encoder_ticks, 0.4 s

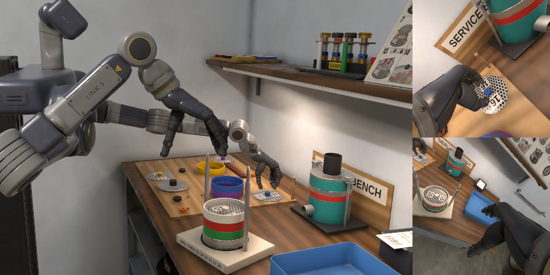R joints 103 97 -45 102 104 -94 7, 339 -431 355, 0 0 -100, 100 0 0, 96, tips 15 -12 123, 21 106 124, 4 106 125, -13 107 122, -28 104 102. L joints 8 77 -76 32 57 -51 24, 747 104 52, 0 0 -100, -100 9 0, 36, tips 15 -22 124, 21 -73 125, 4 -73 125, -12 -72 122, -28 -74 109. Torso joints 549. Base. Camera 152 -1256 589, 25 94 -24, 97 -25 2
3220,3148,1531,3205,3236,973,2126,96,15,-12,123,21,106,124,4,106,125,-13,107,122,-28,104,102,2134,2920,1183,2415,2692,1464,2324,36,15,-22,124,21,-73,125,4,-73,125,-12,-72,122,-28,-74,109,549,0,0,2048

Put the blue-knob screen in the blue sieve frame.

3220,3148,1532,3205,3236,973,2126,96,15,-12,123,21,106,124,4,106,125,-13,107,122,-28,104,102,2118,2896,1187,2383,2684,1497,2315,32,15,-23,124,21,-71,126,4,-71,126,-12,-71,122,-28,-72,109,549,0,0,2048
